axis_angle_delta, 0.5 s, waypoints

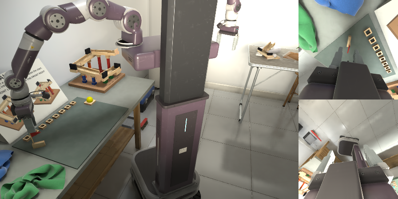R 87 -434 307, 0 0 -100, -93 -36 0, 94. L -41 676 126, 0 1 -100, 100 -3 0, 36. Base. Camera -884 481 690, 79 -33 -52, -39 -92 0

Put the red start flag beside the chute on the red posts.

right position: 0.1 0.0 0.0; rotation: 0.20 0.53 0.82 0.2
left position: 0.0 0.0 -3.5; rotation: -0.41 0.15 -0.90 0.5
base: 0.0 0.0 0.0
